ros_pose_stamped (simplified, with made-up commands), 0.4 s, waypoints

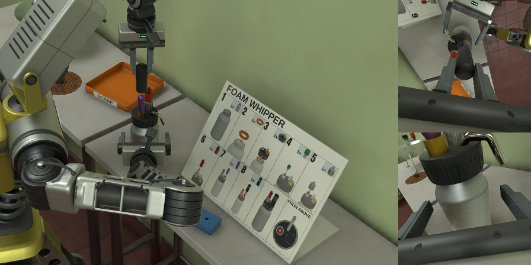R 348 79 112, 27 94 -19, 96 -28 0, 110. L 340 80 338, 0 0 -100, -99 15 0, 28. Base. Camera -15 -1306 1262, 28 74 -62, 95 -31 5
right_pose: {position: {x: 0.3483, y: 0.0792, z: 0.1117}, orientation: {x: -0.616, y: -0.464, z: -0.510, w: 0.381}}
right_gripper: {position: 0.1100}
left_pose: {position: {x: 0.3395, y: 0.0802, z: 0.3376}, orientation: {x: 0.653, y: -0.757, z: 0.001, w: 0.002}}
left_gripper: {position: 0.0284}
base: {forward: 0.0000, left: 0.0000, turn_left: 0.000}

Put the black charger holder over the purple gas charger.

right_pose: {position: {x: 0.3540, y: 0.0974, z: 0.1077}, orientation: {x: -0.617, y: -0.463, z: -0.509, w: 0.380}}
left_pose: {position: {x: 0.3395, y: 0.0803, z: 0.3377}, orientation: {x: 0.653, y: -0.757, z: 0.001, w: 0.002}}
left_gripper: {position: 0.0205}
base: {forward: -0.0002, left: -0.0001, turn_left: 0.000}
